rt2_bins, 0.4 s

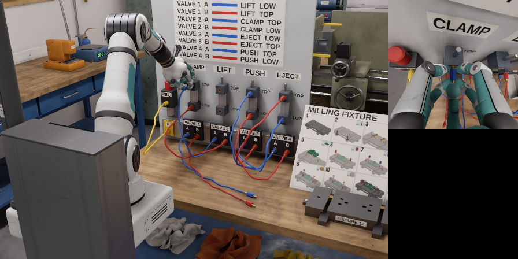R 792 200 286, 62 -16 -77, -63 -69 -37, 24, tips 0 -24 147, 23 -8 146, 2 14 146, 12 -17 93, -14 3 145. Base. Camera -719 -663 799, 81 45 -38, 47 -88 -3

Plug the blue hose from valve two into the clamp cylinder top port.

0 129 127 129 128 128 128 239 128 128 128 128 128 128 128 128 128 128 128 128 128 128 128 128 128 128
